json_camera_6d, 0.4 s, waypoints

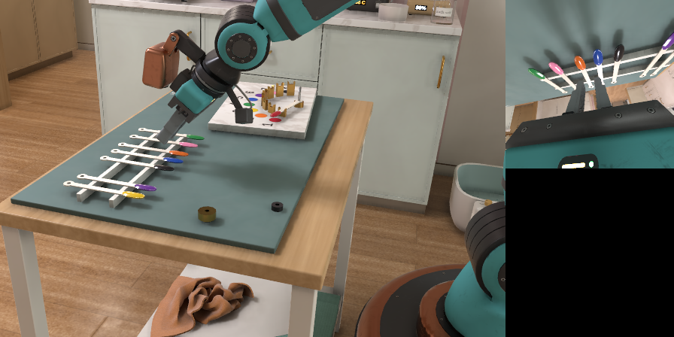R -149 -62 960, -61 63 48, -28 39 -88, 19. Camera 1138, 4 -91 -42
{"arm": {"position": [-0.149, -0.062, 0.960], "rotation": [0.744, 0.665, 0.060, -0.282, 0.394, -0.875], "gripper": 0.019}}

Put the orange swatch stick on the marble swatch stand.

{"arm": {"position": [-0.180, -0.048, 0.984], "rotation": [0.742, 0.668, 0.054, -0.285, 0.388, -0.877], "gripper": 0.019}}
